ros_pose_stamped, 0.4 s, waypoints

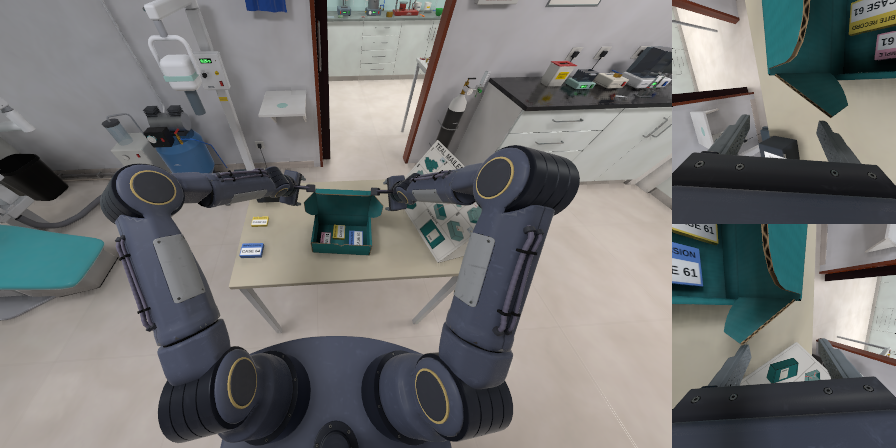R 660 -196 192, 65 8 -76, 75 9 66, 86. L 683 137 192, 63 -18 -75, -73 19 -66, 86. Base. Head 0 52. Camera 50 0 791, 62 0 -78, 0 -100 0
right_pose: {position: {x: 0.6595, y: -0.1965, z: 0.1919}, orientation: {x: 0.621, y: 0.701, z: 0.264, w: 0.230}}
right_gripper: {position: 0.0865}
left_pose: {position: {x: 0.6833, y: 0.1371, z: 0.1924}, orientation: {x: -0.570, y: 0.743, z: -0.280, w: 0.210}}
left_gripper: {position: 0.0858}
base: {forward: 0.0000, left: 0.0000, turn_left: 0.000}
head: {pan: -0.001, tilt: 0.900}

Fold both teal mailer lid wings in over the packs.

right_pose: {position: {x: 0.6446, y: -0.1562, z: 0.1916}, orientation: {x: 0.615, y: 0.696, z: 0.278, w: 0.245}}
left_pose: {position: {x: 0.6621, y: 0.1016, z: 0.1929}, orientation: {x: -0.567, y: 0.737, z: -0.290, w: 0.226}}
base: {forward: 0.0000, left: 0.0001, turn_left: 0.000}
head: {pan: 0.000, tilt: 0.900}
